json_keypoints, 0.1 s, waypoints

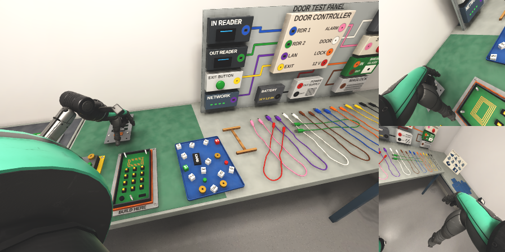R 287 -397 363, -1 1 -100, 94 -34 -1, 96, tips 15 -12 123, 21 106 124, 4 106 125, -13 107 122, -28 104 102. L 337 512 102, 1 -3 -100, -94 -34 0, 71, tips 15 11 123, 15 -105 124, 6 -43 74, -10 -41 66, -22 -40 59. Base. Camera 94 47 507, 64 43 -64, 54 -84 -3
{"right": {"points": [287.5, -398.2, 483.2, 232.0, -377.9, 363.7, 341.3, -416.9, 362.6], "thumb": [15.0, -12.1, 123.1], "index": [21.1, 105.7, 124.2], "middle": [4.0, 106.3, 125.3], "ring": [-12.5, 106.7, 121.6], "little": [-28.1, 104.4, 102.2]}, "left": {"points": [336.1, 515.5, 222.3, 294.4, 497.0, 102.4, 379.5, 527.8, 102.2], "thumb": [15.0, 11.4, 123.2], "index": [15.0, -104.7, 124.0], "middle": [6.4, -43.5, 74.3], "ring": [-10.1, -40.6, 65.7], "little": [-21.7, -39.6, 59.3]}, "base": [0.0, 0.0, 0.000]}

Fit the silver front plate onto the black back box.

{"right": {"points": [290.7, -398.3, 482.5, 234.3, -378.8, 363.4, 343.6, -417.3, 361.7]}, "left": {"points": [337.8, 513.9, 221.9, 295.5, 496.1, 102.0, 381.3, 528.0, 101.9], "thumb": [15.0, 11.6, 123.5], "index": [15.0, -104.8, 124.3], "middle": [6.4, -43.5, 74.4], "little": [-21.8, -39.7, 58.9]}, "base": [-6.1, 17.7, -0.032]}
